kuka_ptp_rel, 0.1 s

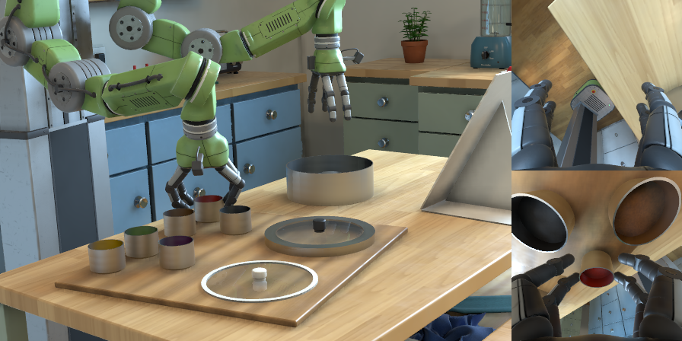R joints 12 -24 73 53 137 146 -92, 426 -208 46, -14 28 -95, -90 -44 0, 60, tips 18 -38 139, 18 38 139, -18 33 148, -18 -34 148. L joints 25 -24 82 56 117 152 -135, 431 360 127, -1 0 -100, 69 -73 0, 126, tips 18 74 147, 18 -74 147, -18 -74 147, -18 74 147. Torso joints 774. Base. Camera 1224 -1503 446, -46 86 -22, 89 46 -5

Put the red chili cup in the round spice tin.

R: PTP_REL {A1 -0.01, A2 -0.33, A3 1.07, A4 -0.33, A5 -0.65, A6 0.87, A7 -0.57}
R: GRIP(60.3)
